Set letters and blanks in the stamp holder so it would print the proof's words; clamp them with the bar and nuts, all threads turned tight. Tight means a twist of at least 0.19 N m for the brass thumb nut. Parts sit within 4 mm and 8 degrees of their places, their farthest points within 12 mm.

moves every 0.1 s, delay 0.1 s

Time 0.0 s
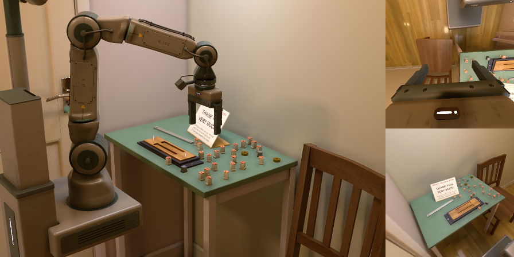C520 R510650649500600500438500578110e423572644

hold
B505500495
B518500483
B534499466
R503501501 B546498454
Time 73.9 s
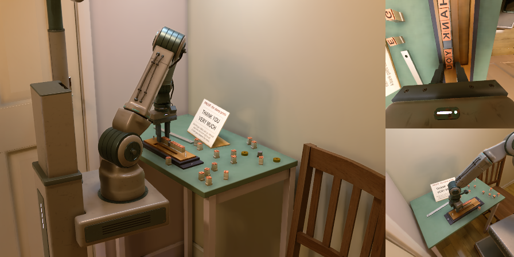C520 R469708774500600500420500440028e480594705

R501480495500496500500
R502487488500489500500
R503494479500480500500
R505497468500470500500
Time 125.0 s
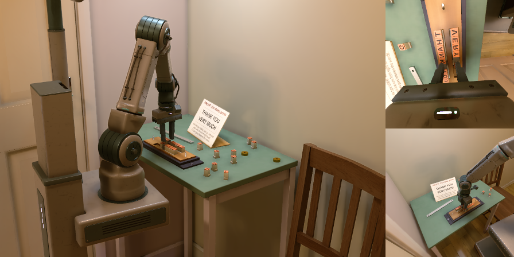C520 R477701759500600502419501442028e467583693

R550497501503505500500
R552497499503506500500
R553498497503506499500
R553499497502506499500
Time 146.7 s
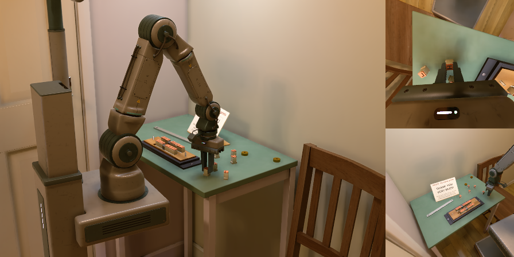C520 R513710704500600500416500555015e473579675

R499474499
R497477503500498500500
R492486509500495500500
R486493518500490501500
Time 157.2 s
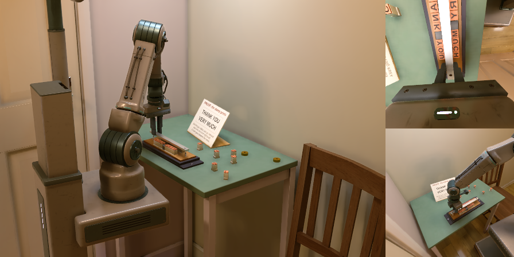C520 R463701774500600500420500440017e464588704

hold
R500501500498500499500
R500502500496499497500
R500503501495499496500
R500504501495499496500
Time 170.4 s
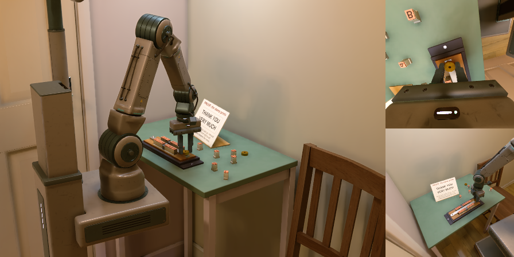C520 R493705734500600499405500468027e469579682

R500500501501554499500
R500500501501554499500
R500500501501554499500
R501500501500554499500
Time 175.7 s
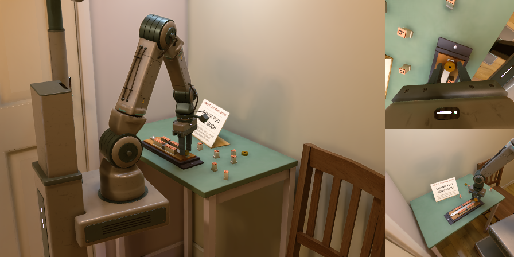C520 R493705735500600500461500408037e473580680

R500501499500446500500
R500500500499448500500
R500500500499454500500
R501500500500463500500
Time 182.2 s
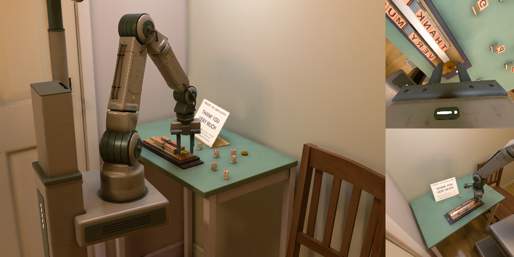C520 R493706735500600500598500522037e455579692

R500500500500447500500
R500500500500446500500
R500500499500446500500
R501500499500446500500
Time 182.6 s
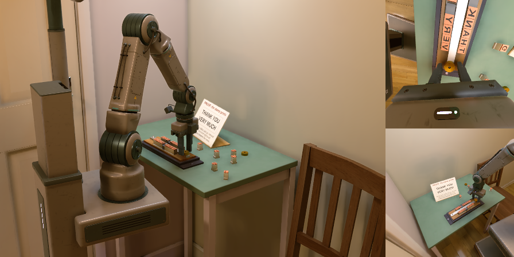C520 R493706735500600500552500585037e458579689

R500500500500446500500
R500499500500446500500
R500500500500447500500
R500500500499447500500
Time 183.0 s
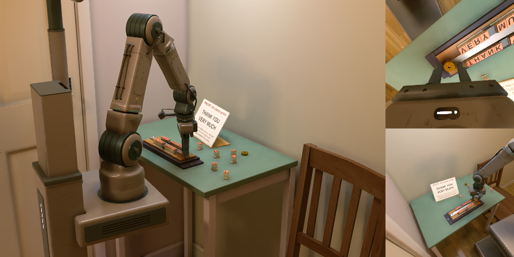C520 R493705735500600500475500597037e462579687

R500500500499446500500
R500500500500446500500
R500500499500446500500
R500500499500446500500
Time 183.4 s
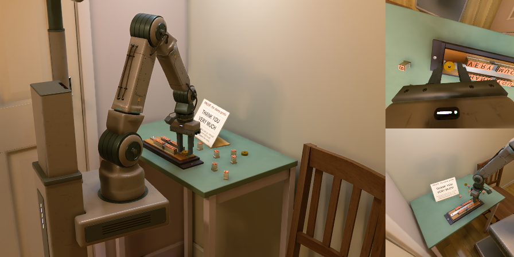C520 R493706735500600500413500549037e465579685

R500500500499446500500
R500500500499447500500
R500500500500447500500
R500500499500446501500
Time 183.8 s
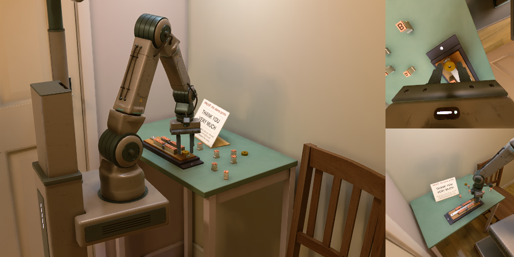C520 R493706735500600500404500472037e468579683

R500500499500446500500
R501500500500446500500
R500500500500446500500
R500501500499446500500
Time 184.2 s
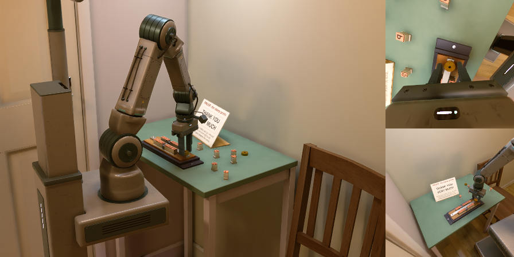C520 R493705735500600500454500411037e473580680

R500501500499447500500
R500500500500447501500
R500500499500448501500
R500500499500454500500
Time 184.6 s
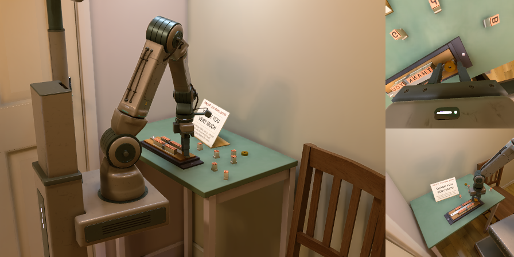C520 R493706735500600500531500405037e478581677

R500500500500464500500e513504493
R500500500500480500500
hold
R499500500500499500500
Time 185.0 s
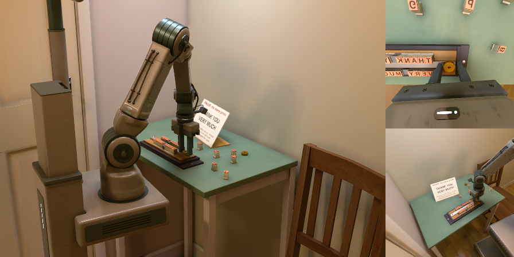C520 R493706735500600500568500427037e483583675

hold
R500500500
R500500500500501500486
hold
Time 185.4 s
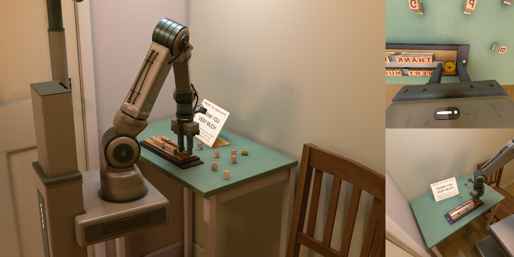C520 R493706735500600500569500427037e483583675

hold
hold
R500500501500503500500
R500500501500516500500
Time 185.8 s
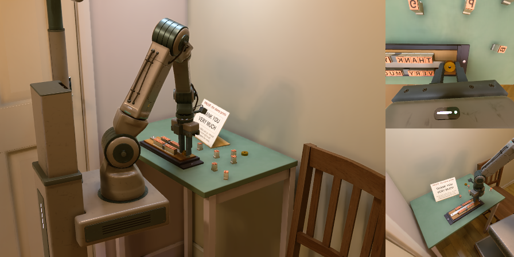C520 R493706735500600500568500427027e483583675

R500500501500531500500
R501499500500544500500
R501499500500551500500
R501499500501553499500
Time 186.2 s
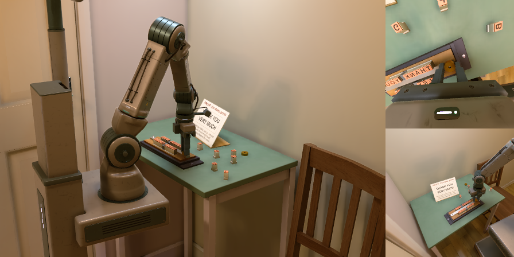C520 R493706735500600500524500403027e480582677

R500499501501553499500
R500499501500554499500
R501499501500554500500
R501499501501554499500
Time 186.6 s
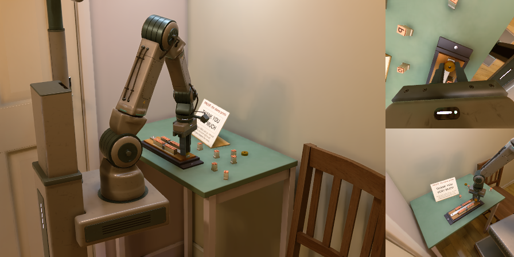C520 R493706735500600500447499415027e474580680

R501499501501554499500
R500499501501554499500
R500499501500554499500
R500499501500553499500
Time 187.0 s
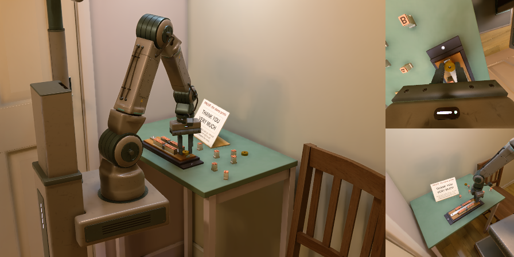C520 R493706735499600500402499480027e470579682

R500499501501553499500
R500499501501554499500
R500499501500554499500
R500499501500554499500
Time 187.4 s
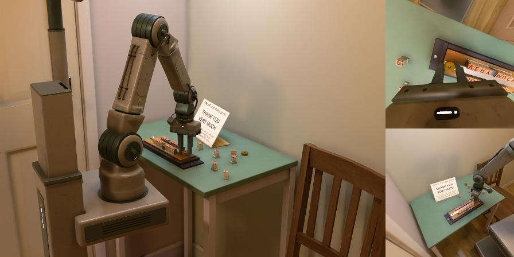C520 R493706735500600500417500556027e466579685

R500499501500554499500
R500499501500554499500
R500499501500554500500
R500499501500553500500
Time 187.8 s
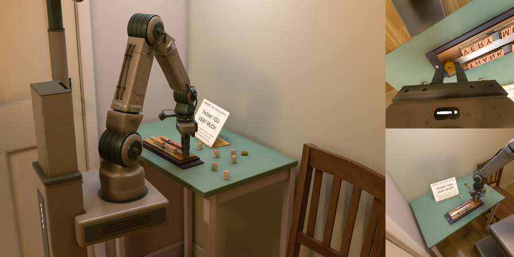C520 R493706735500600500483500599027e463579687

R500499501500553500500
R500499501500554500500
R500499501500554500500
R500500501500554500500
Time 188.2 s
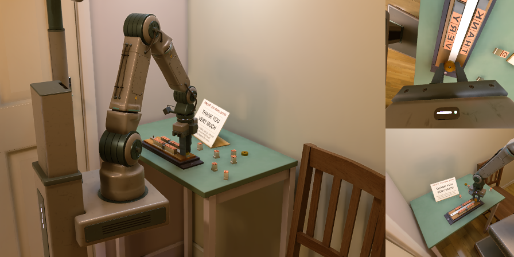C520 R493706735500600500559500581027e459579689

R500500501500554500500
R500500501500554500500
R499499501500552500500
R499499502500546500500
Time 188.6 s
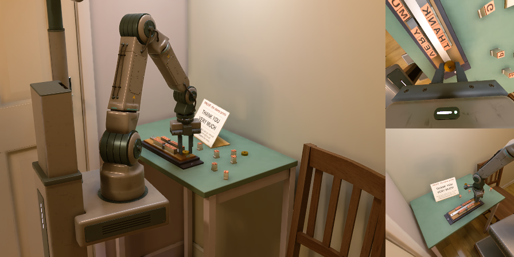C520 R493706734500600499599500514027e456579691

R499499502500536500500
R500500502501520500500
hold
hold
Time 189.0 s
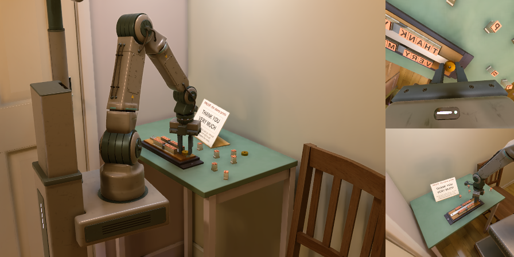C520 R493706734500600499596500471027e453580693

R500500500500500500500
hold
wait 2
R500500500500500500500
hold
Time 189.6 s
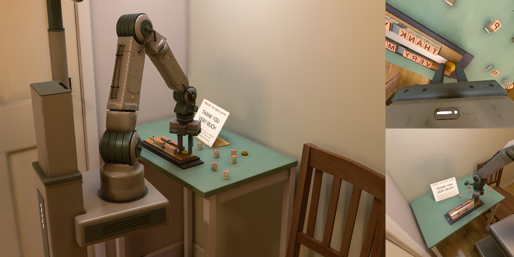C520 R493706734500600500595500470027e453580693

hold
hold
R500500500500500500510
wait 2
R500499500500488500500
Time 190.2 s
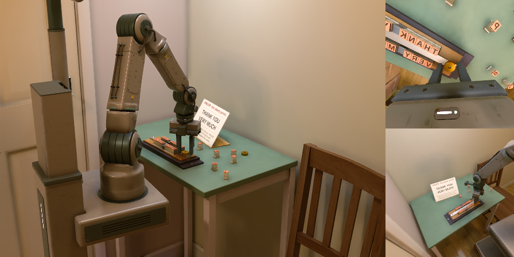C520 R493706735500600500595500470037e453580693

R500499501500473500500
R500499501500460500500
R500500500500452500500
R500500500500448500500
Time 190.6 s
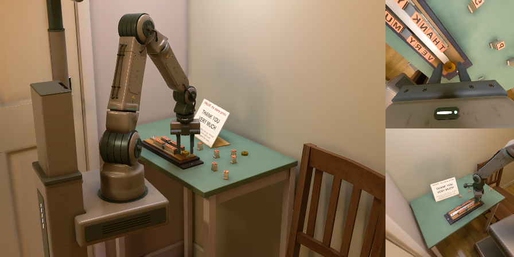C520 R493706735500600500599500514037e455579692

R500500500500446500500
R500500500500446500500
R500500499500446500500
R500500499500446500500
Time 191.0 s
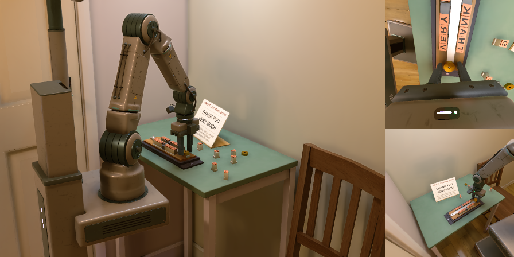C520 R493706735500600500559500581037e458579689

R500500500500446500500
R500500500499446500500
R500500500499447500500
R500500500500447500500
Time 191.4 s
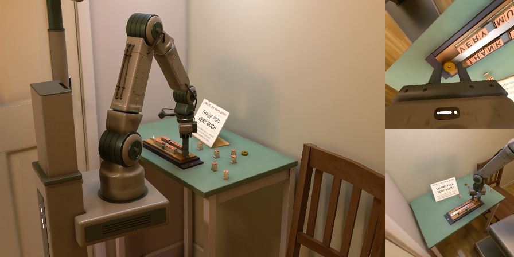C520 R493706735500600500483500598037e462579687

R500500500500446500500
R500500500500446500500
R500500500500446500500
R501500499500446500500
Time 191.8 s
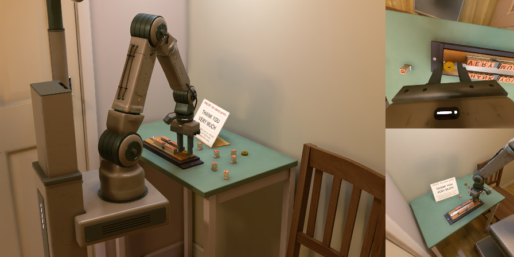C520 R493706735500600500417500556037e465579685

R500500499499446500500
R500500500499447500500
R500500500500447500500
R500500500500446500500
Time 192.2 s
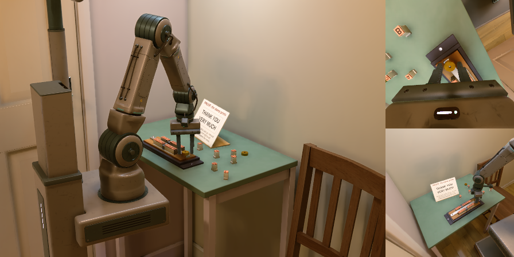C520 R493706735500600500402500480037e469579683

R500500499500446500500
R500500500499446500500
R500500500499446500500
R500500500500446501500
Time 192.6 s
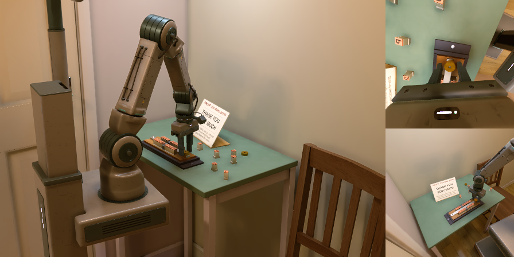C520 R493706735500600500447500415037e473580680

R501500499500447501500
R501500499500447500500
R500501500500446500500e517505491
R499501500500451500500
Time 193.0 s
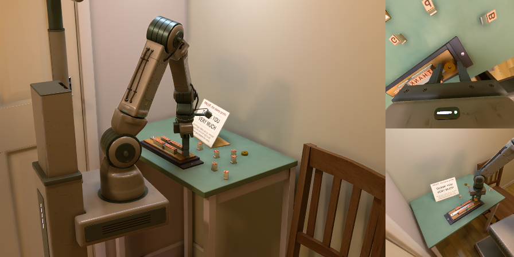C520 R493706735500600500524500403037e479581677

R500500500499459500500
R500500500499474500500
R500500500500489501500
hold
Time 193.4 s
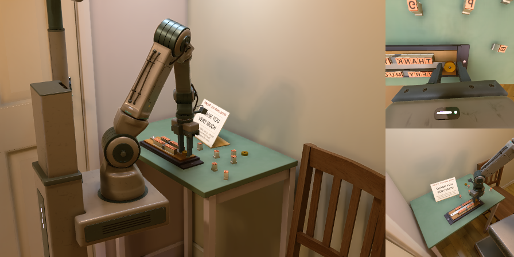C520 R493706735500600500568500427037e484583675

hold
R500500500500501500486
hold
R500499500
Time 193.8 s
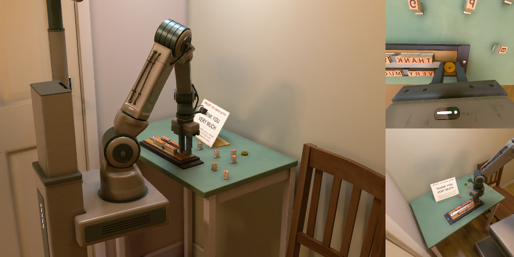C520 R493706735499600500568500427027e485583674

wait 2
R500499500500510499500
R500499500500525499500
R500499500500540499500
R500499501500549499500
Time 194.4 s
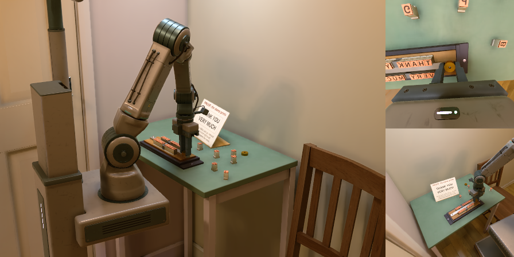C520 R493706735500600500555500416027e483583675

R500499500500552499500
R500499500500553499500
R500499501500554499500
R500499501500554499500
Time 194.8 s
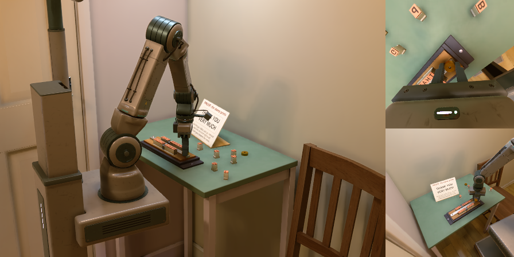C520 R493706735499600500482500402027e477581678

R500499501500554499500
R500498501501554499500
R500498501501554499500
R500499501501553500500
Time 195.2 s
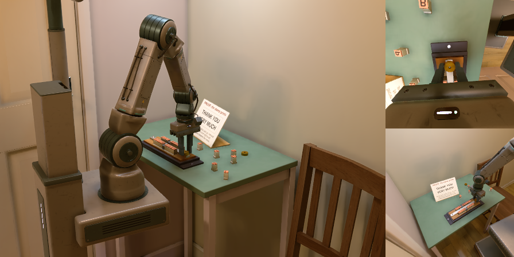C520 R493706735500600500417500445027e472580681

R500499501501553500500
R500499501501554499500
R500499501501554499500
R500499501500554499500
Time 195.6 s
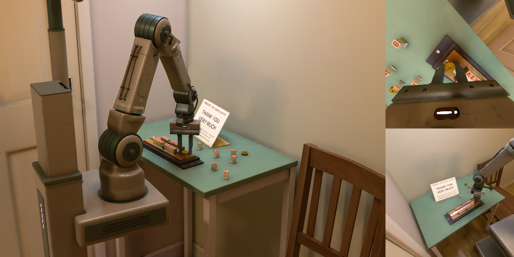C520 R493706735500600500402500521027e468579684

R500499501500554500500
R500499501500554500500
R500499501500554499500
R500499501500554499500
